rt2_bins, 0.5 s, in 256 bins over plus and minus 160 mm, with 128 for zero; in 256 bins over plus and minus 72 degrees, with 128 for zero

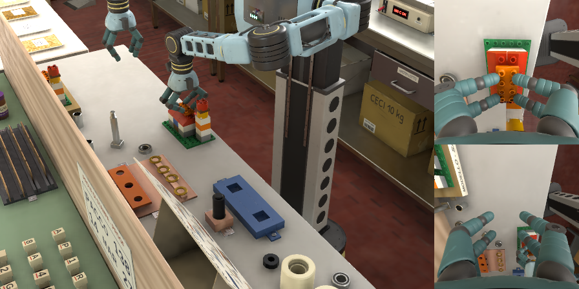R 405 -316 197, 0 0 -100, -96 29 0, 40, tips 19 -28 131, 19 28 131, -19 27 131, -19 -27 131. L 363 -102 65, 1 0 -100, -97 22 -1, 16, tips 19 15 108, 19 -17 109, -19 -17 109, -19 18 109. Base. Camera 1256 957 899, -57 -59 -57, -71 70 -2

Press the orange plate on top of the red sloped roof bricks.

0 128 128 128 128 128 128 164 128 128 128 128 128 128 128 128 128 128 128 128 128 128 124 128 128 128 253 128 128 128 128 128 128 128 128 128 128 128 128 128 128 128
